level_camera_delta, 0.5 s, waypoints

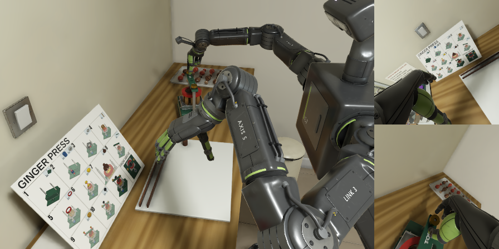R 5 531 1342, -18 98 -2, -10 0 99, 23, tips 15 21 124, 15 74 125, 6 44 74, -10 40 66, -21 39 59. L -7 429 535, 0 100 0, 99 0 -10, 96, tips 15 12 123, 21 -106 124, 4 -106 125, -13 -107 122, -28 -104 102. Base. Camera 736, -1 54 84, 100 1 0

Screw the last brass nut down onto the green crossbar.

R500501500514390481499t500500500i500499500m500500500r500500500l500500500 L499500500500500500500 B500500500
